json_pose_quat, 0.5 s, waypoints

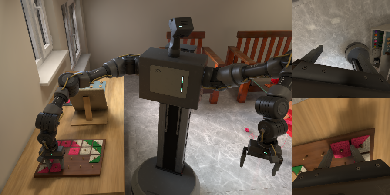R 618 -436 39, 0 0 -100, 40 -92 0, 55. L 446 481 229, 0 0 -100, 0 -100 0, 110. Base. Camera 1224 287 947, -80 -31 -51, -36 93 1
{"right": {"position": [0.618, -0.436, 0.039], "rotation": [0.000, 0.979, 0.203, 0.000], "gripper": 0.055}, "left": {"position": [0.446, 0.481, 0.229], "rotation": [0.000, 1.000, 0.000, 0.000], "gripper": 0.110}, "base": [0.000, 0.000, 0.000]}

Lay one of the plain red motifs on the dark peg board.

{"right": {"position": [0.618, -0.435, 0.039], "gripper": 0.068}, "left": {"position": [0.446, 0.482, 0.229]}}
